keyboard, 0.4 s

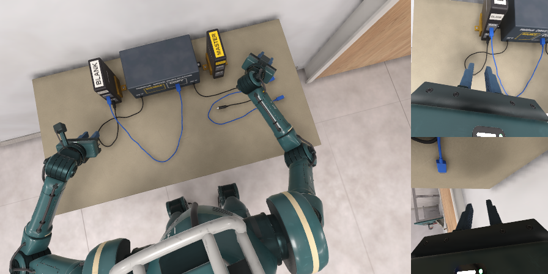R 226 938 458, 42 58 70, -83 -7 55, 31. L -390 868 148, -3 83 55, 100 0 5, 26. Base. Camera 1054, 0 99 16, 100 1 0

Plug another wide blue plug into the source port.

R> d13 f47 s30 k10 e22 j8
